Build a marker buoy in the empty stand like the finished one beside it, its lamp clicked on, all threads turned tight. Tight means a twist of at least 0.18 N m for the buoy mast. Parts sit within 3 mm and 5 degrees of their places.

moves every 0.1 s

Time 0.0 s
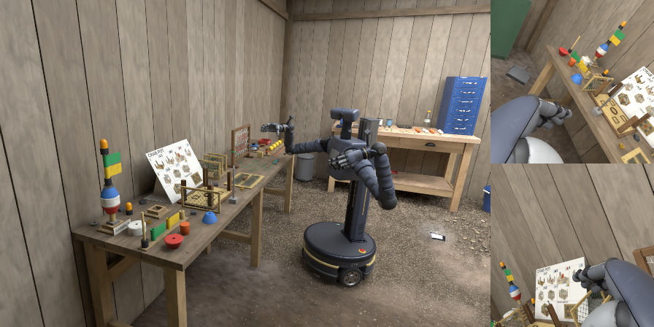C517 R545590751466531411410461521096t515488623i521606624m504606625r487607622l472604602e598645842 L620600617428536559560491579096t515512623i521394624m504394625r487393622l472396602e697657612

hold
R500499500 L500499500
R500495500e500496500 L500495500e500496500
R500491500e500491500 L500491500e500491500
R500486501e501486501 L500487500e500487501
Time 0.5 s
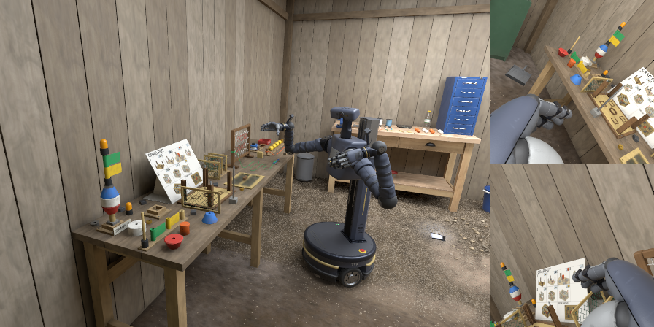C517 R545588751466531411410461521096t515488623i521606624m504606625r487607622l472604602e598643842 L620598617428536559560491579096t515512623i521394624m504394625r487393622l472396602e697655612

R500483501e501482501 L500483500e500483501
R500479500e500479500 L500478500e500479500
R501475500e499477499 L501475501e500476498
R501473500e497475499 L501473500e499474497
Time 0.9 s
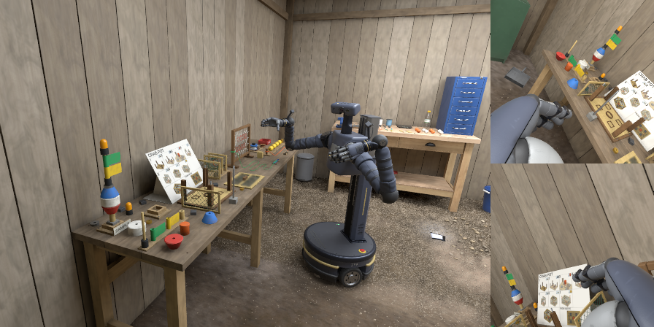C517 R545579751466531411410461521096t515488623i521606624m504606625r487607622l472604602e598634842 L620589617428536559560491579096t515512623i521394624m504394625r487393622l472396602e697646612

R500476500e498477499 L500476500e499477498
R500479500e500479500 L500479500e500479500
R500480500e501480500 L500480500e501480501
R500479500e501479500 L500479500e500479501
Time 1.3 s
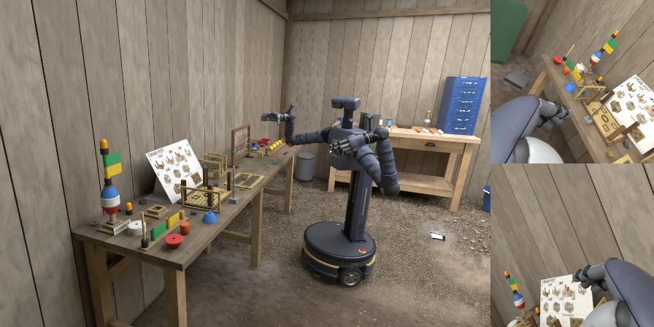C517 R545569751466531411410461521096t515488623i521606624m504606625r487607622l472604602e597624842 L620579617428536559560490579096t515512623i521394624m504394625r487393622l472396602e697636611

R500477500e500477500 L500477500e500477500
R500476500e500477500 L500476500e500477499
R500479500e500478500 L500478500e500478500
R500479500e500479500 L500479500e500479500
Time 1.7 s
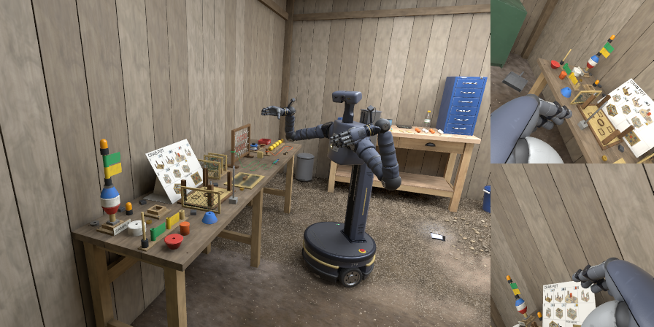C517 R545559751466531411410461521096t515488623i521606624m504606625r487607622l472604602e597614842 L620569617428536559560491579096t515512623i521394624m504394625r487393622l472396602e696626611

R500479500e500479500 L500480500e500480500
R500480500e500480500 L500480500e500480500
R500481500e501481500 L500481500e500481501
R500478501e500478500 L500478501e500478500
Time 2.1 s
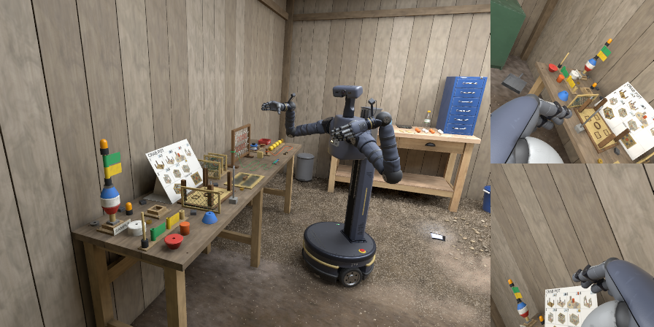C517 R545551751466531411410461521096t515488623i521606624m504606625r487607622l472604602e597606842 L620561617428536559560490579096t515512623i521394624m504394625r487393622l472396602e696618611

R500478501e500478500 L500478501e500478500
R500479500e500479500 L500478500e500479500
R500479500e500479500 L500479500e500479500
R501479500e500479500 L500479500e500479500
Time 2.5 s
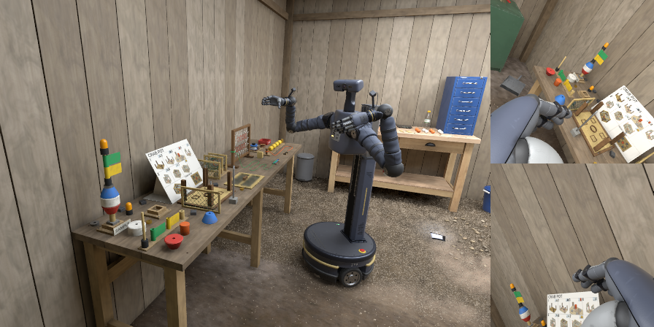C517 R545541751466531411410461521096t515488623i521606624m504606625r487607622l472604602e597596842 L620551617428536559560491579096t515512623i521394624m504394625r487393622l472396602e696608611

R500480500e501480500 L500480500e500480501
R500478500e500478500 L501478500e500478500
R500478500e500478500 L500478500e500479500
R500478500e500478500 L500478500e500478500
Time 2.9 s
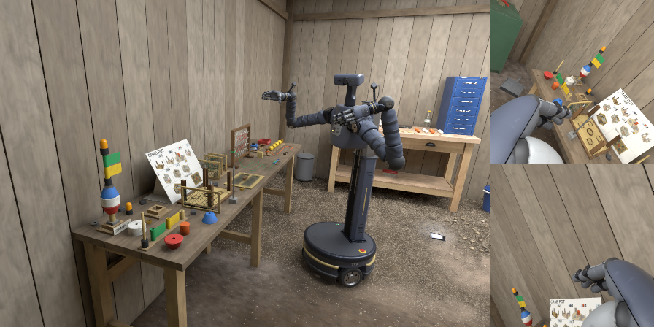C517 R545532751466531411410461521096t515488623i521606624m504606625r487607622l472604602e597587842 L620542617428536559560491579096t515512623i521394624m504394625r487393622l472396602e696599611

R500479500e500479500 L500479500e500479500
R500480500e500480500 L500480500e501480500
R500483501e501482501 L500483500e501483501
R500486501e503485502 L500486500e501486503
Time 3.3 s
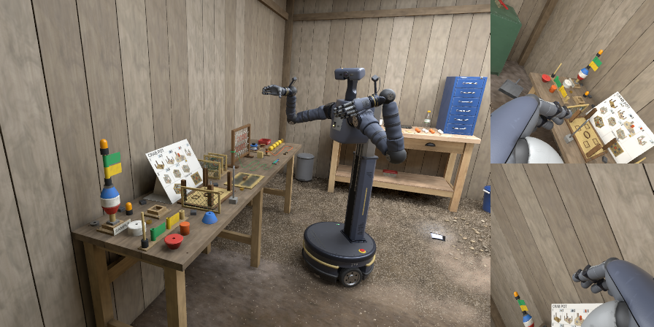C517 R545524751466531411410461521096t515488623i521606624m504606625r487607622l472604602e597579842 L620534617428536559560491579096t515512623i521394624m504394625r487393622l472396602e697591611

R501491500e502490501 L500491501e501491503
hold
R500499500 L500499500
hold
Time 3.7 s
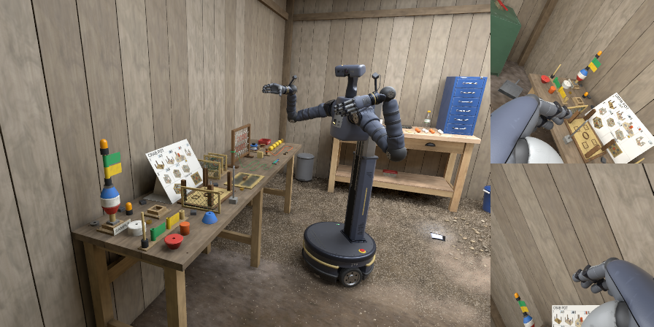C517 R546521751466531411410461521096t515488623i521606624m504606625r487607622l472604602e598576842 L620532617428536559560491579096t515512623i521394624m504394625r487393622l472396602e697589612

hold
hold
hold
B500500504
B500500513
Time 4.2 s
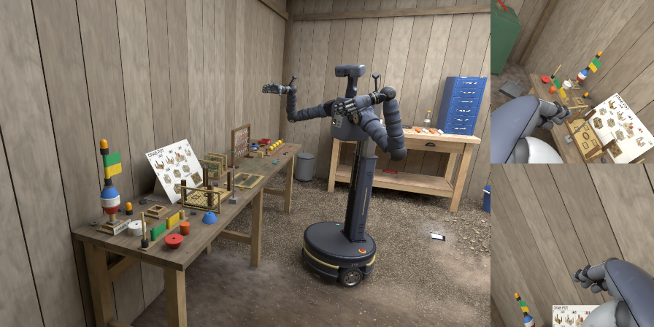C517 R545521750467531411410461520096t515488623i521606624m504606625r487607622l472604602e598576842 L620531617427536558559491580096t515512623i521394624m504394625r487393622l472396602e697588612

B500500526
R500499498 L501500499 B500500537
L502500498 B500500547
B500500556
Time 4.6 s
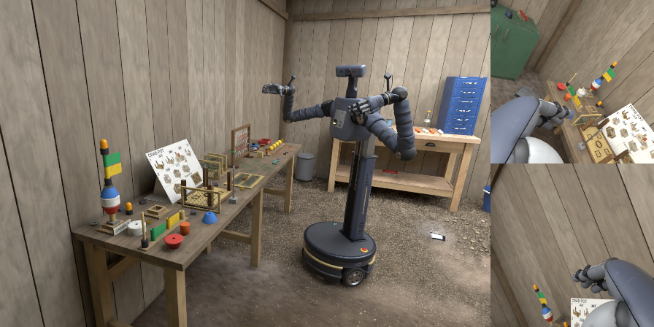C517 R545521733477531408408461509096t515488623i521606624m504606625r487607622l472604602e588576832 L636531610421536550550491586096t515512623i521394624m504394625r487393622l472396602e710588614

B500500564
R501500500 L501500500 B500500570
R501500499 B500500575
B500500578
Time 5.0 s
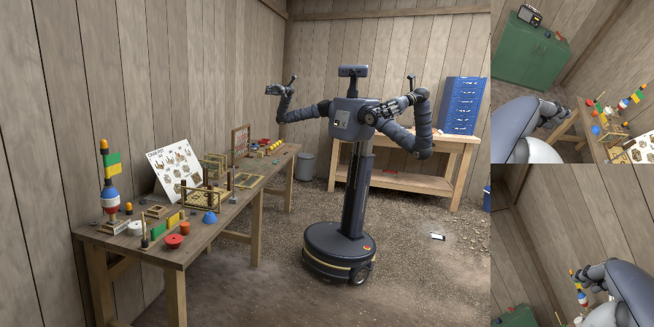C517 R550521703498531405409461490096t515488623i521606624m504606625r487607622l472604602e572576810 L665532602412536532530491595096t515512623i521394624m504394625r487393622l472396602e736589621

L501499500 B500500580
B500500580
B500500578
L500500501 B500500575
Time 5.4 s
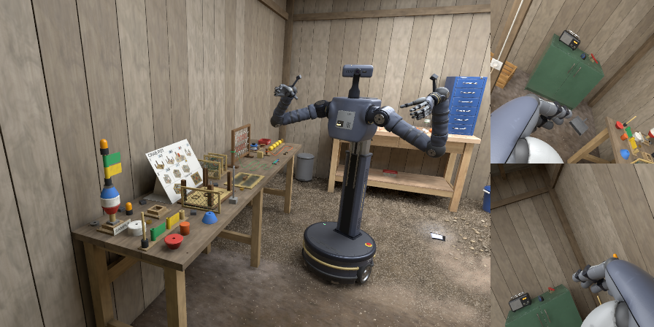C517 R563521672520531407413461469096t515488623i521606624m504606625r487607622l472604602e559576781 L698531601407536510507491599096t515512623i521394624m504394625r487393622l472396602e762588636

B500500570
B500500563
B500500554
R499500501 B500500545
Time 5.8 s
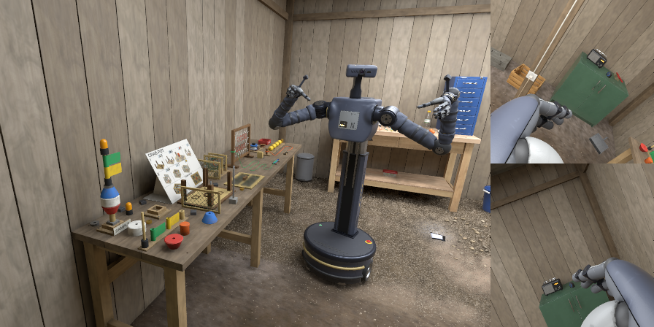C517 R578521651536531412421461454096t515488623i521606624m504606625r487607622l472604602e553576756 L724532605407536493489491599096t515512623i521394624m504394625r487393622l472396602e781589653

L498499500 B500500536
R499500502 B500500525
B500500513
R498500501 L498500500 B501500503
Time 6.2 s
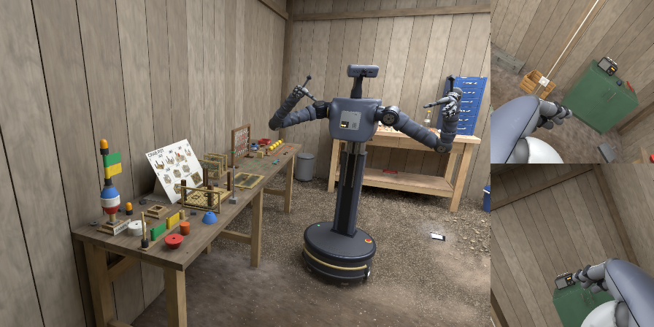C517 R584521645542531415424461449096t515488623i521606624m504606625r487607622l472604602e553576745 L732531608407536487483491598096t515512623i521394624m504394625r487393622l472396602e788588660

R498500501 B505500499
B511500499
B517500500
B523500500
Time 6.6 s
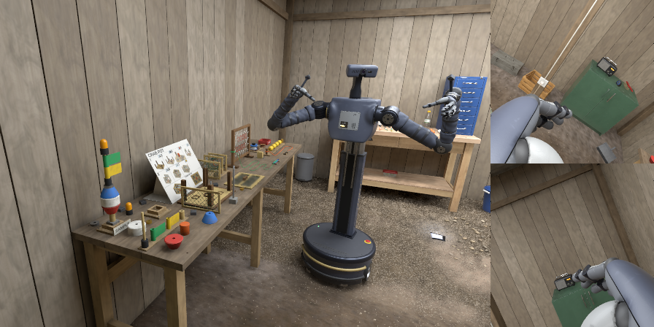C517 R580521641542531414424461449096t515488623i521606624m504606625r487607622l472604602e550576742 L728531603407536487483491598096t515512623i521394624m504394625r487393622l472396602e786588657

B528500500
B533500500
B539500500
B544500500
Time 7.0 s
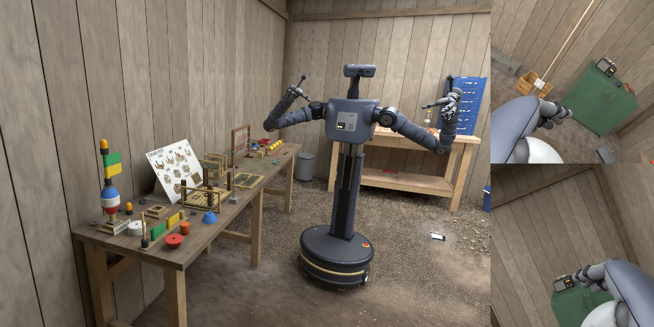C517 R572521629542531414424461449096t515488623i521606624m504606625r487607622l472604602e542576731 L720531591407536488483491598096t515512623i521394624m504394625r487393622l472396602e778588645

B548500500
B552500500
L500500500 B557500500
B561500500
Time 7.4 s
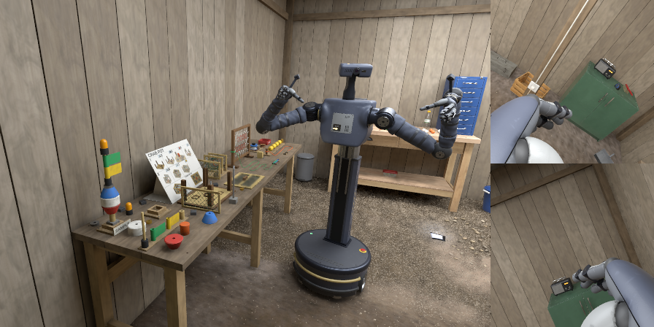C517 R558521610542531414424461449096t515488623i521606624m504606625r487607622l472604602e530576713 L707531572407536488483491598096t515512623i521394624m504394625r487393622l472396602e765588627

B564500500
B566500501
B569500501
B571500500
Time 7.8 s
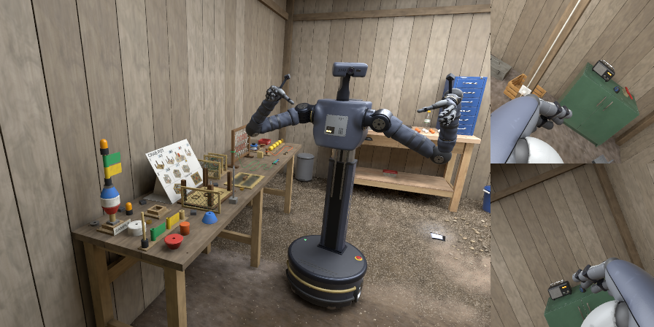C517 R542521586542531414424461449096t515488623i521606624m504606625r487607622l472604602e513576690 L690531549407536487483491598096t515512623i521394624m504394625r487393622l472396602e749588604

B573500500
B574500500
B575500500
B576500500
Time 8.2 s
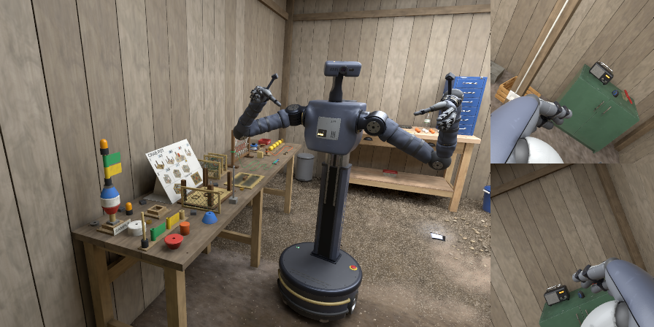C517 R523521559542531414424461449096t515488623i521606624m504606625r487607622l472604602e495576664 L672531522407536488483491598096t515512623i521394624m504394625r487393622l472396602e731588578

B575500500
B574500500
B573500500
B573500501
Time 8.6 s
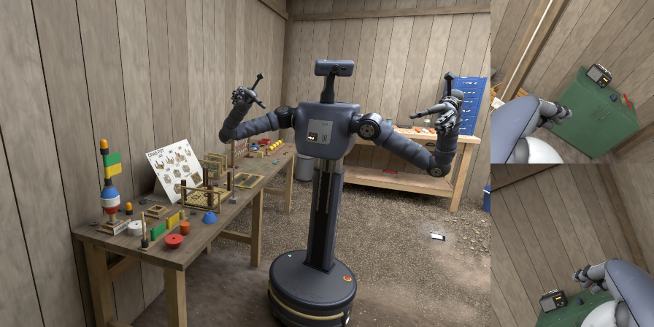C517 R503521530542531415424461449096t515488623i521606624m504606625r487607622l472604602e472576631 L651531493407536487483491598096t515512623i521394624m504394625r487393622l472396602e708588546

B571500501
B568500500
B565500500
B561500500
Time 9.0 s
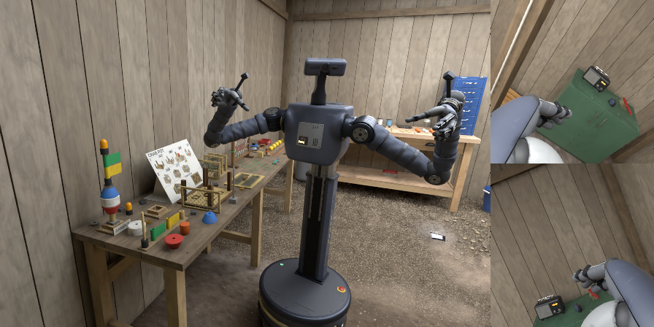C517 R489521509542531415424461448096t515488623i521606624m504606625r487607622l472604602e460576613 L637531472408536487483490598096t515512623i521394624m504394625r487393622l472396602e696588528

B558500500
B554500500
B550500500
B546500500
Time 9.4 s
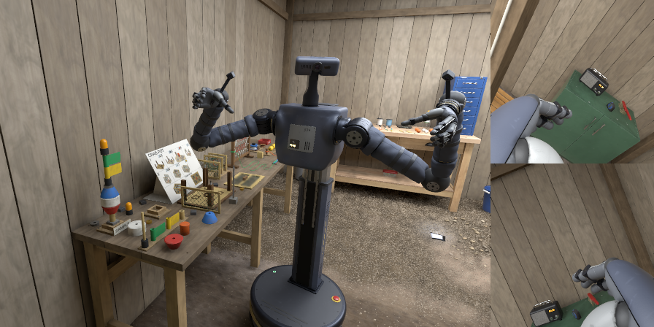C517 R476521491542531415424461448096t515488623i521606624m504606625r487607622l472604602e447576594 L624532453408536487483490598096t515512623i521394624m504394625r487393622l472396602e682588509

B541500500
B536500500
B530500500
B525500500
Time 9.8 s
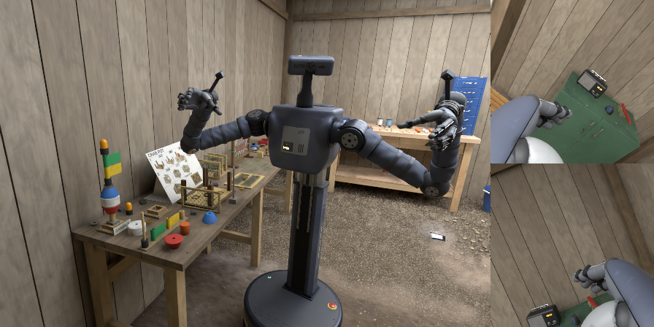C517 R467521478542531415424461448096t515488623i521606624m504606625r487607622l472604602e438576581 L616532441408536487483490598096t515512623i521394624m504394625r487393622l472396602e673588496

B519500500
B514500500
B508500500
B503500499
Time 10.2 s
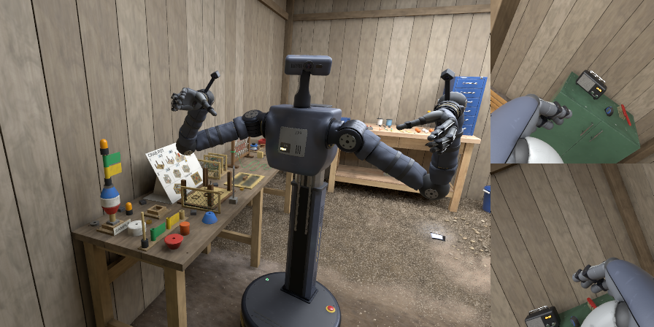C517 R464521474542531415424461448096t515488623i521606624m504606625r487607622l472604602e434576575 L613532437408536487483490598096t515512623i521394624m504394625r487393622l472396602e669588490

B500500494
B499500484
B499500473
R498500501 L498500500 B500500464
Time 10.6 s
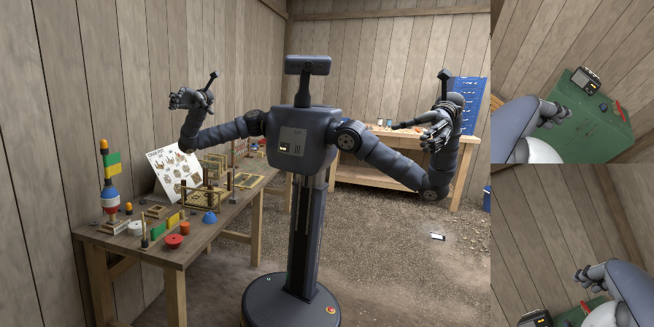C517 R460521481537531412421461453096t515488623i521606624m504606625r487607622l472604602e434576581 L606531435407536492488491599096t515512623i521394624m504394625r487393622l472396602e666588486

L497500500 B500500456
B500500448
R500500501 B500500441
L500499500 B500500435
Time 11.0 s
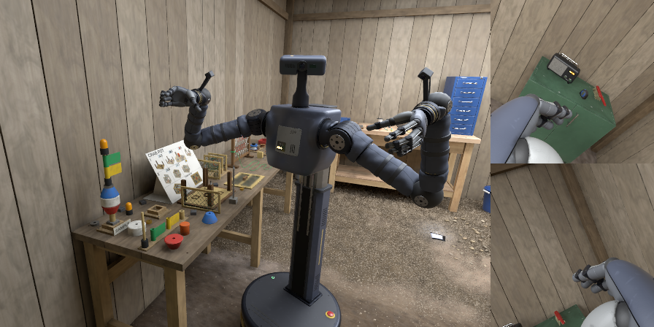C517 R446521499523531408414461466096t515488623i521606624m504606625r487607622l472604602e437576601 L583531431407536507504491599096t515512623i521394624m504394625r487393622l472396602e652588473

R499500501 B500500429
L499500500 B500500424
R499500501 L499500501 B500500421
B500500419
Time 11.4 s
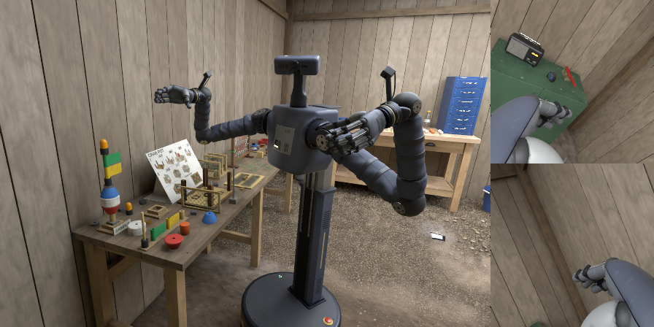C517 R433521529501531405409461486096t515488623i521606624m504606625r487607622l472604602e447576629 L551531431411536528527490596096t515512623i521394624m504394625r487393622l472396602e629588456

B500500418
B500500417
B500500418
B500500421
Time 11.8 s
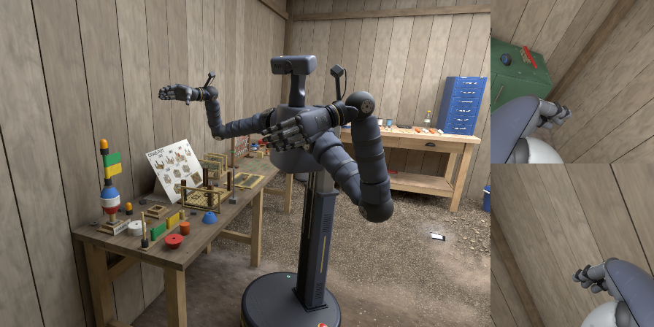C517 R427521563478531407408461509096t515488623i521606624m504606625r487607622l472604602e465576657 L517531440421536549549490587096t515512623i521394624m504394625r487393622l472396602e599588445

B500500425
B500500429
B500500434
B500500440
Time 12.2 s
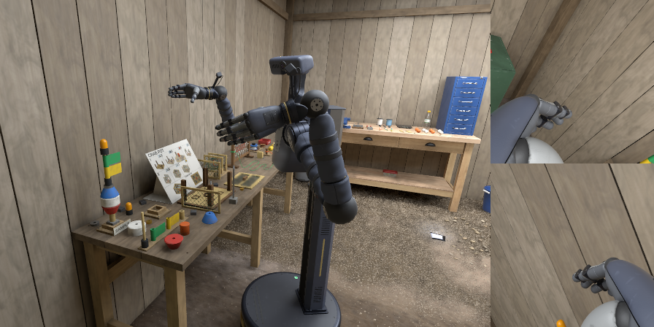C517 R428521592459531414412461527096t515488623i521606624m504606625r487607622l472604602e485576677 L491531453432536564566491575096t515512623i521394624m504394625r487393622l472396602e571588441

B500500448
R500500499 L501500499 B500500456
B500500465
B500500474
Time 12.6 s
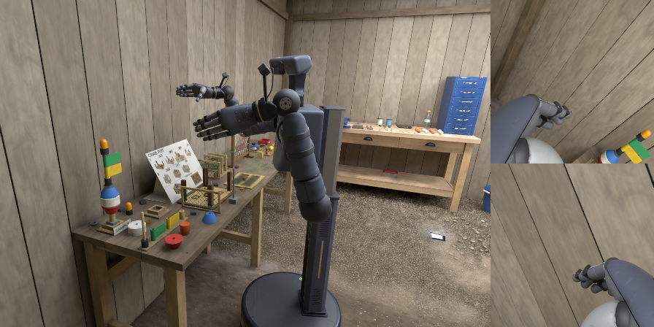C517 R431521609449531420416461538096t515488623i521606624m504606625r487607622l472604602e501576687 L477531463441536572575491566096t515512623i521394624m504394625r487393622l472396602e553588442

R500499499 L501500499 B500500484
R500499498 B500500493
L501500499
hold
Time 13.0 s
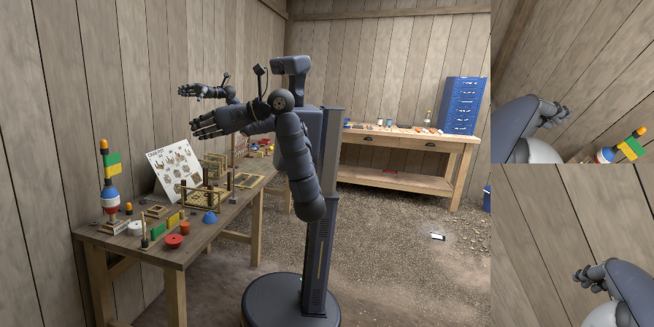C517 R432521612447531421417461540096t515488623i521606624m504606625r487607622l472604602e504576689 L475531465442536573576491564096t515512623i521394624m504394625r487393622l472396602e549588443

hold
hold
hold
L499501500
L496503500
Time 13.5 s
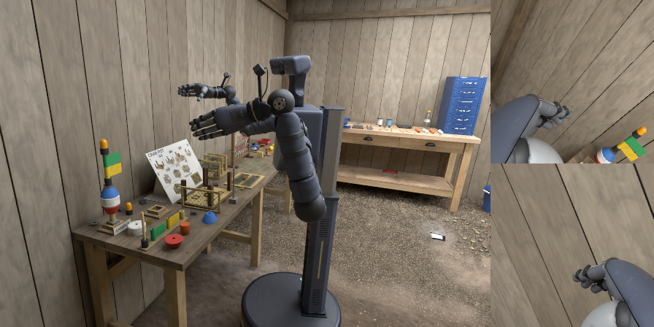C517 R432521612447531421417461540096t515488623i521606624m504606625r487607622l472604602e504576689 L475532465442536573576491564096t515512623i521394624m504394625r487393622l472396602e549588443

L492507501499500499500
L488512502499501498500
L483516502499501497500e496504502
L479521503498501497500e496506503
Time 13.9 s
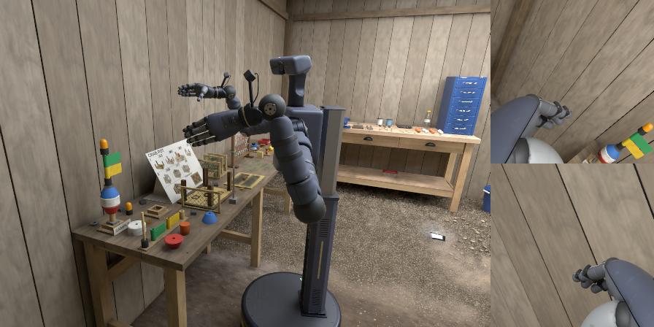C517 R432521612447531421417461540096t515488623i521606624m504606625r487607622l472604602e504576689 L469537465444539573576489564096t515512623i521394624m504394625r487393622l472396602e549590443

L476525505498501497500e496508504
L474530508497502496500e496509505
L472534510496503496500e495510506
L471539514496503496500e496511507
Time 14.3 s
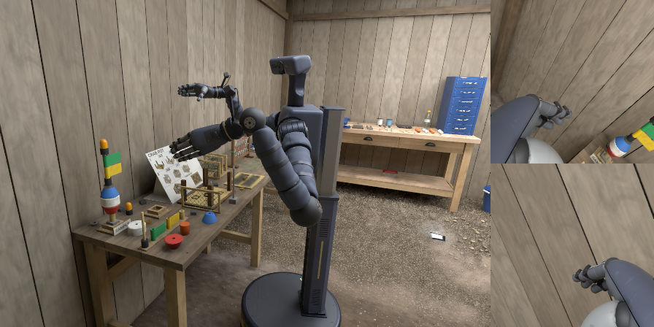C517 R432521612447531421417461540096t515488623i521606624m504606625r487607622l472604602e504576689 L458551469450545574578488561096t515512623i521394624m504394625r487393622l472396602e547593445

L471544518495504496500e496512507
L472548522494505496500e495512508
L474550526494506496500e495512508
L476552530493507496500e494513509
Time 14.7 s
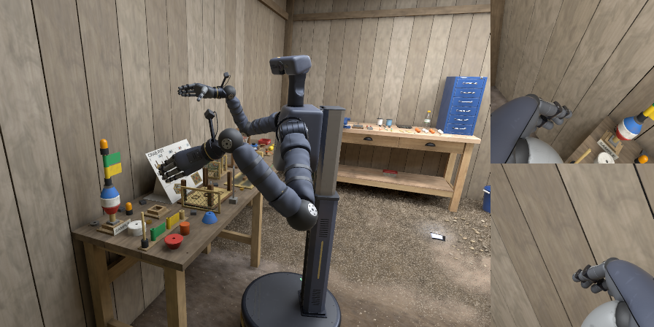C517 R432521612447531421417461540096t515488623i521606624m504606625r487607622l472604602e504576689 L446573479459554573582487555096t515512623i521394624m504394625r487393622l472396602e545598449

L479554535493509496500e494513510
L484554539492510497500e495513510
L488553543492511498500e495513510
L493552546492511499500
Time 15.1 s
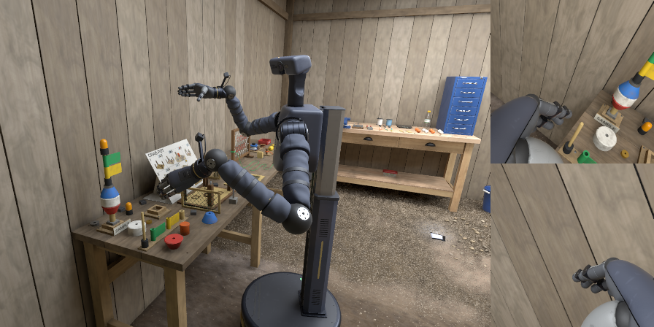C517 R432521612447531421417461540096t515488623i521606624m504606625r487607622l472604602e504576689 L440596496473564572590489543096t515512623i521394624m504394625r487393622l472396602e542604453

L497549548493512500500
L502546548493513500500
L505542548494513501500e496510510
L508538546494513502500e497509509
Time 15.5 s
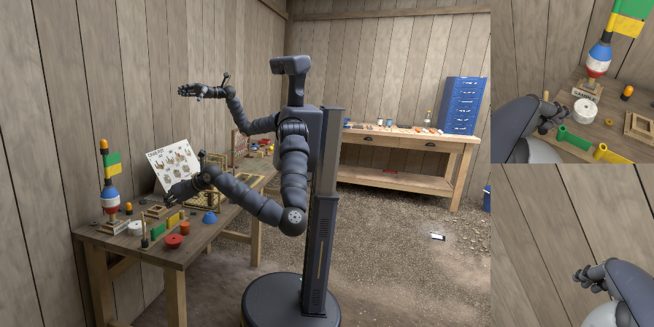C517 R432521612447531421417461540096t515488623i521606624m504606625r487607622l472604602e504576689 L441616517486571569596494526096t515512623i521394624m504394625r487393622l472396602e540609457

L511533544495512502500e497508509
L513529541496511502500e497508508
L514525536496511502500e497507507
L513520531497510502500e497506506
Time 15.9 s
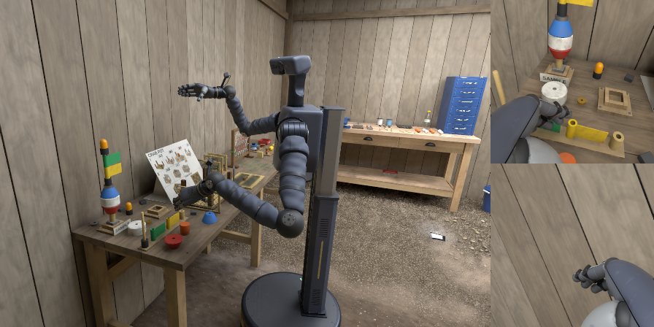C517 R432521612447531421417461540096t515488623i521606624m504606625r487607622l472604602e504576689 L447629535496575565600498508096t515512623i521394624m504394625r487393622l472396602e539613462

L511515526498508502500e498504505
L510512521498506502500e499503504
L507508515499504501500
L505505508500503500500
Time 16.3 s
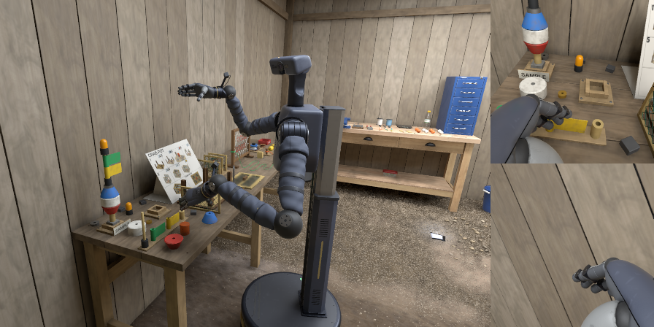C517 R432521612447531421417461540096t515488623i521606624m504606625r487607622l472604602e504576689 L450632542499577564600500502096t515512623i521394624m504394625r487393622l472396602e538614463

L502502503500501500500
hold
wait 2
Li499500500m500505500r500501500
Li497500500m500529496r500518501l500505503
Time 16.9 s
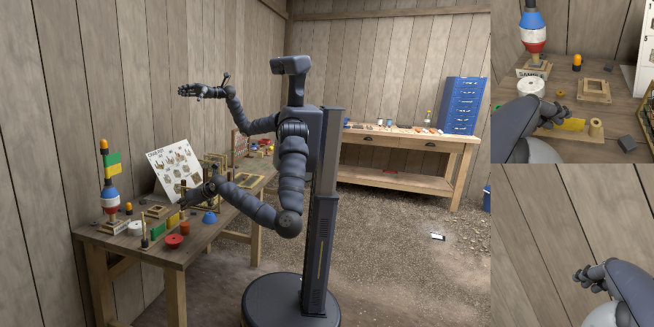C517 R432521612447531421417461540096t515488623i521606624m504606625r487607622l472604602e504576689 L450633542499577564600500501096t515512623i521394624m504397625r487394622l472396602e538614463

Li495500500m501554477r501547490l503533506
Li495500500m502554460r502563461l507560489
Lm502533455r502546449l507559460
Lm501511470r501520456l502532454
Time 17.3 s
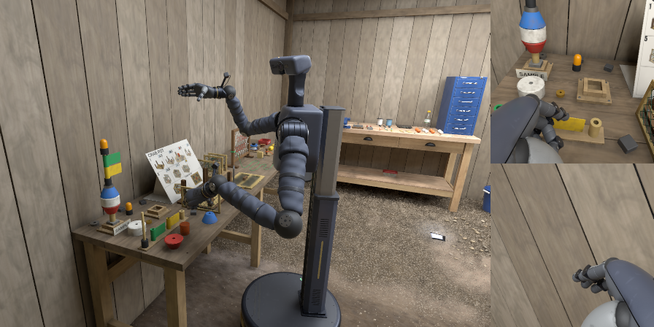C517 R432521612447531421417461540096t515488623i521606624m504606625r487607622l472604602e504576689 L450633542499577564600500501072t515512623i515395624m506456582r489459580l478461581e538614463

Ll501506468
Lm500501496r501500493l500499489
Ll501500498
Lt500498501i500506502r500500499l501500498
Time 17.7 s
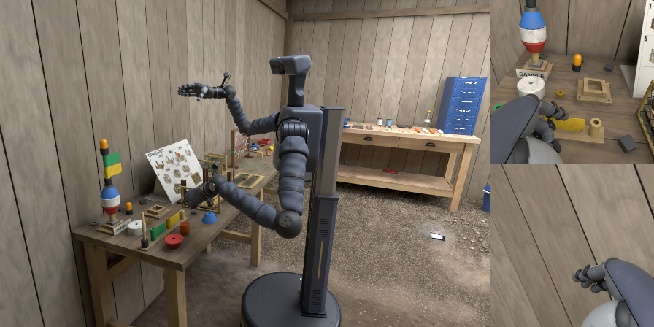C517 R432521612447531421417461540096t515488623i521606624m504606625r487607622l472604602e504576689 L450633542499577564600500501071t515512623i515395624m506457575r490460567l478462562e538614463

L500492500t500489502i500516502r500500499
L501482501500501500500t500488501i500516501
L502472503t500487501i500512500
L503466506500501500500i500509499
